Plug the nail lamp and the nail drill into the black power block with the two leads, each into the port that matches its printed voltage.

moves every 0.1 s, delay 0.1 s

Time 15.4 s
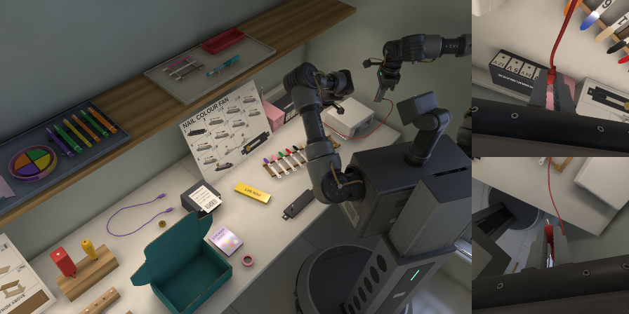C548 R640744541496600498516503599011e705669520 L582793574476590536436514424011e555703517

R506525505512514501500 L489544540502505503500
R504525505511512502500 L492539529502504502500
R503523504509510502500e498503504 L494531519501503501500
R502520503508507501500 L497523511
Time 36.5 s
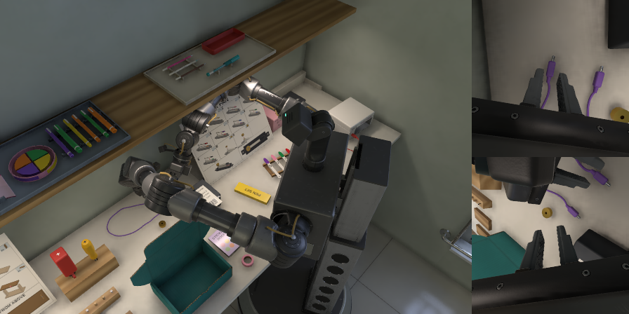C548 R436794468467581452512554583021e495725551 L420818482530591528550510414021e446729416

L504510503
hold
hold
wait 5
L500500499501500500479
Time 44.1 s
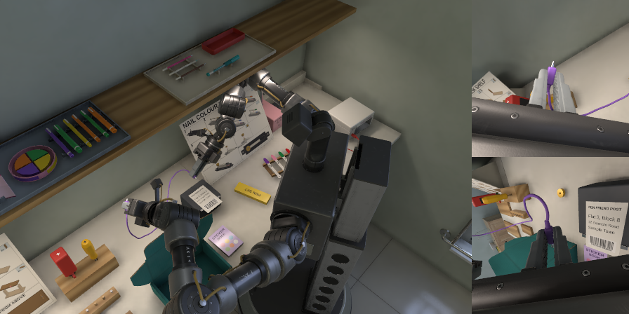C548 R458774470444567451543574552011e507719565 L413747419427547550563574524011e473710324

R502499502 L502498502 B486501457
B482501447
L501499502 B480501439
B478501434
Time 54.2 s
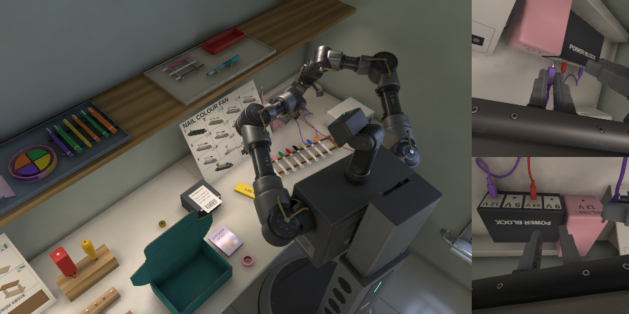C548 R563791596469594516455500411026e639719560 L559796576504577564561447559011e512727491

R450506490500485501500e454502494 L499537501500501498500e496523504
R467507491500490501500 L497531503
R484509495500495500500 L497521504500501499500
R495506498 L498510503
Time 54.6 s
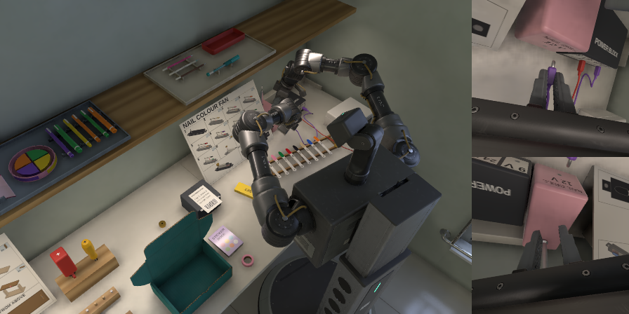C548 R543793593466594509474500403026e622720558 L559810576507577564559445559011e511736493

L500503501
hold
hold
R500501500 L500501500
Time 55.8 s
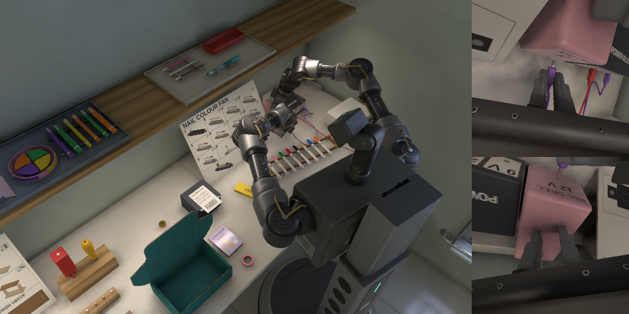C548 R541801592465593510475501403025e621726559 L556816579508577564560445558011e510741493

L494501507
L493501508
L492502509
L491502510
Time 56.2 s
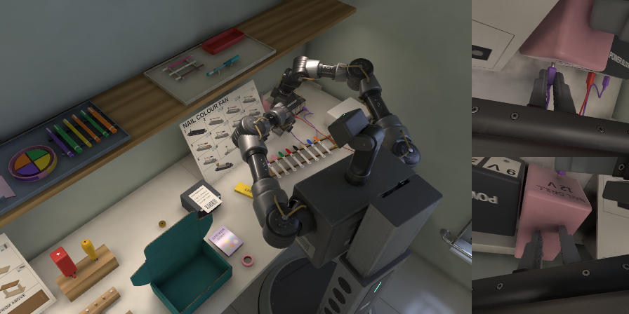C548 R541801592465593510475501403025e621726559 L555816580509577563560445559011e510742493

L491502511
L490502511
hold
hold
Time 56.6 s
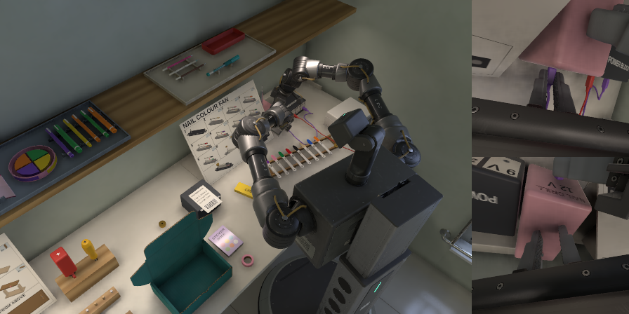C548 R541801592464593510475501403025e621726559 L554816581510577563560445558011e509742493

L497502505501498501500
L500502501
L501502501
hold
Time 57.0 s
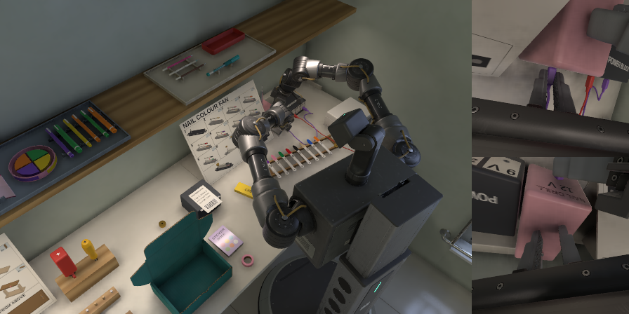C548 R541801592464593509475500403026e621726559 L554816581508577564559445559011e510742493

hold
L500501501499500500523
hold
hold
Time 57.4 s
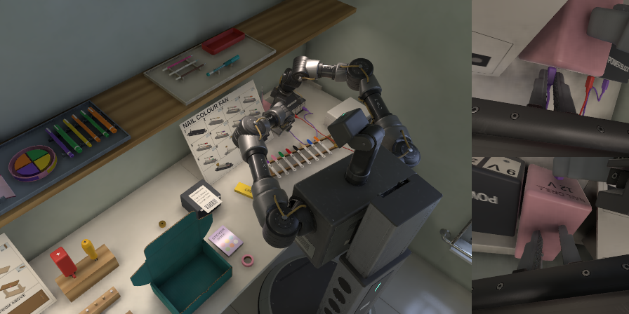C548 R541801592465593509475500403025e621726559 L554816581508577563559445559016e510742493

L500501501
hold
hold
R501508500 L499498498
R501502500500500499500 L499493493
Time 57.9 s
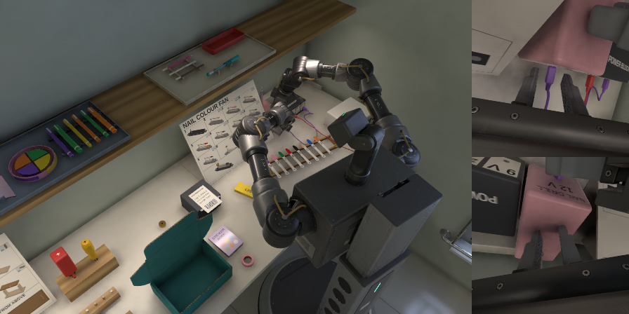C548 R541801592465593509475500403025e621726559 L554816581508577563559445559034e510742493

R503490499500500500500 L501483485
R507475498501500502500 L504472475e486473492
R515462494502500506500 L510462472e492466492
R525460489503500511500 L518459474e501466493
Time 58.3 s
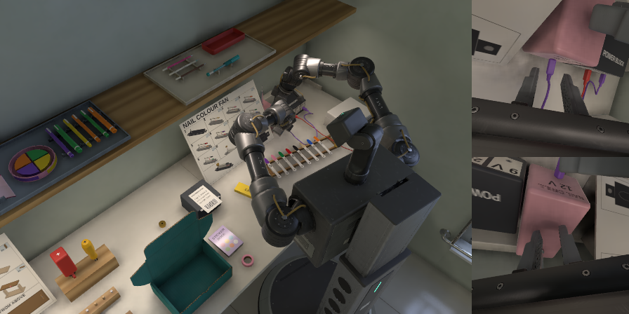C548 R542798592464593509475500403026e623724559 L554810575508577563559445559034e506736491

R526462483503500513500 L526461480e512470496
R517462476503500512500 L533463486e520472497
R507465474502499508500 L530468490e522477498
R504474479 L521476493500500500500e518484499
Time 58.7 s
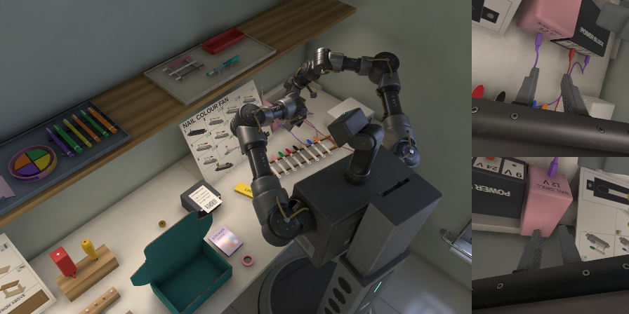C548 R551780585449585514475501403026e647718559 L565793567508577563559445559034e512721489

R503486488 L511487496e510491499
R502495496
R501500500499500500500
hold
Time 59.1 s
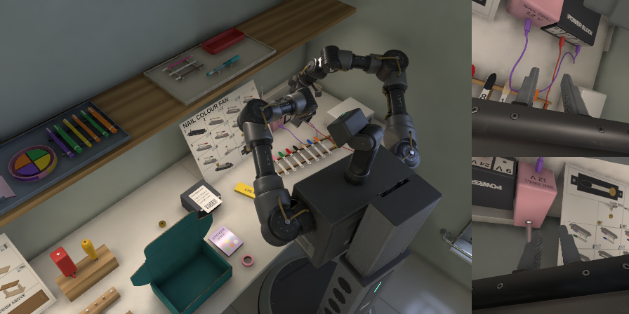C548 R552774580448584514476501403026e649716558 L570788565508577563559445559034e514719489

hold
hold
hold
L500500500
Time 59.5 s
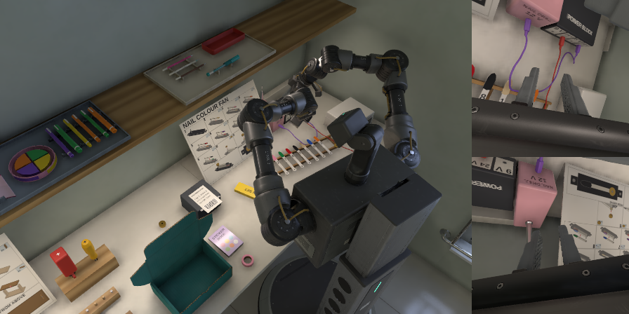C548 R552774580447584514475500403026e649716558 L570788565508577563559445559034e514719489

hold
hold
hold
hold
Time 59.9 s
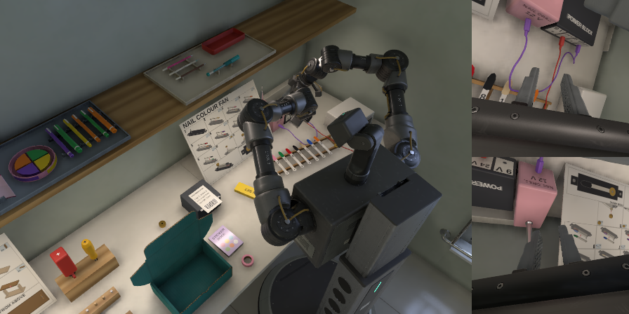C548 R552775580447584514475500403026e649716558 L570788565508577563559445559034e514719489

hold
hold
hold
hold
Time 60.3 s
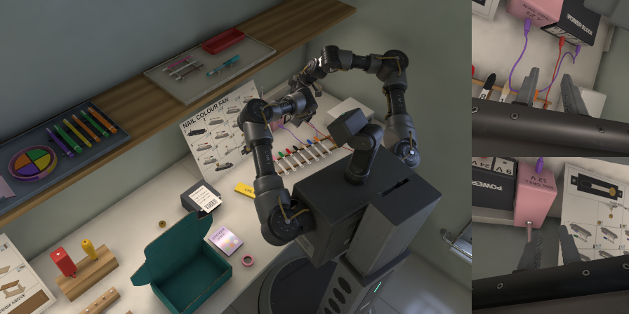C548 R552775580447584514475500403026e649716558 L570788565508577563559445559034e514719489

done
